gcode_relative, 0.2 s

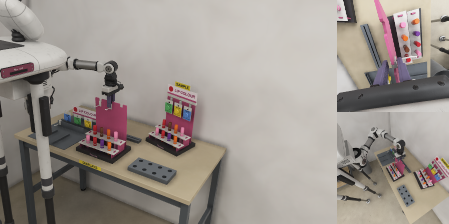R 647 -122 270, 2 0 -100, -100 -1 -2, 22. Base. Camera -721 -1113 948, 84 38 -39, 44 -89 8

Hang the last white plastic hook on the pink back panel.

G91 G1 X0.0 Y0.2 Z11.3
